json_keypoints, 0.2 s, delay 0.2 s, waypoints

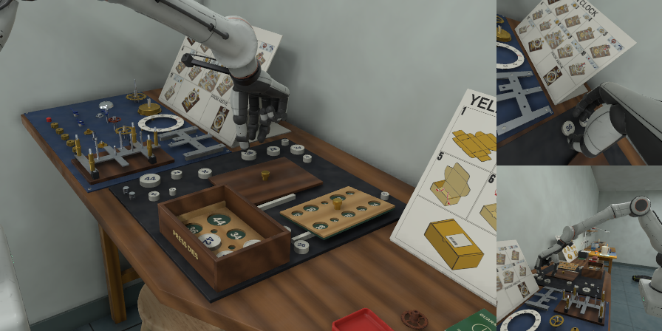R 740 218 60, 0 0 -100, 82 58 0, 41, tips 22 35 177, 34 97 178, 9 98 178, -14 57 93, -30 55 84. Base. Camera 178 -754 555, 44 78 -45, 87 -49 1
{"arm": {"points": [739.9, 217.5, 180.1, 714.7, 200.1, 60.1, 764.8, 235.5, 60.1], "thumb": [21.8, 34.7, 176.7], "index": [33.8, 97.2, 178.2], "middle": [8.7, 97.6, 178.3], "ring": [-13.9, 57.3, 93.3], "little": [-30.1, 55.1, 84.3]}, "base": [0.0, 0.0, 0.000]}

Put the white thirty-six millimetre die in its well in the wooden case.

{"arm": {"points": [736.7, 224.1, 151.9, 710.9, 205.9, 32.0, 761.1, 242.1, 31.7], "thumb": [22.0, 35.5, 176.7], "index": [33.8, 97.5, 178.2], "ring": [-14.0, 57.4, 93.5], "little": [-29.6, 55.2, 84.3]}, "base": [-0.2, -0.1, 0.000]}
